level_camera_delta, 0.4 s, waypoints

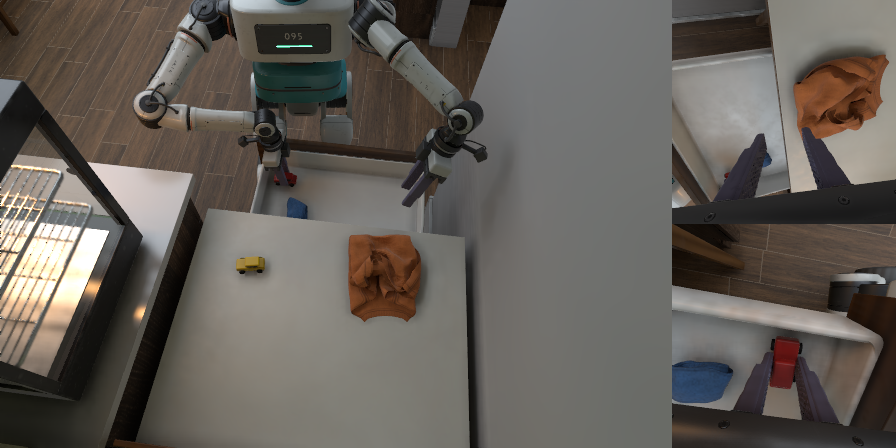R -153 1209 868, 13 99 -1, 10 0 100, 31. L 198 949 633, -35 93 -14, -8 -17 -98, 50. Base. Camera 1829, 1 87 50, 100 -1 0

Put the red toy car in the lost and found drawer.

R500509500500500500497 L500500500 B500500500
